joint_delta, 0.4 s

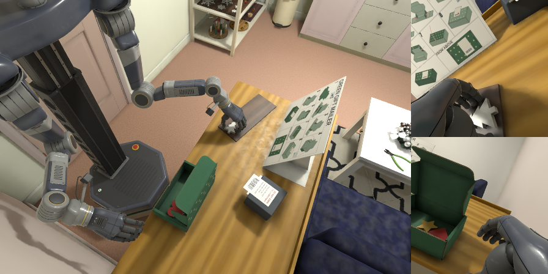R joints 14 -3 25 109 50 -74 -35, 438 -281 112, 28 35 -89, 95 1 31, 67, tips 15 6 124, 21 88 126, 4 88 125, -12 89 122, -28 90 108. L joints -21 23 49 82 -3 -63 -25, 549 298 22, 0 0 -100, -99 -10 0, 58, tips 15 -10 124, 21 -83 125, 4 -83 125, -13 -84 122, -28 -86 109. Torso joints 612. Base. Camera 721 -342 933, -23 49 -84, 88 48 3

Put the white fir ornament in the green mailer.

R500500500500500500500501t500500500i500500500m500500500r500500500l500500500 L500500500501499498501471t500485500i500517500m500516500r500516500l500516500 B500500500
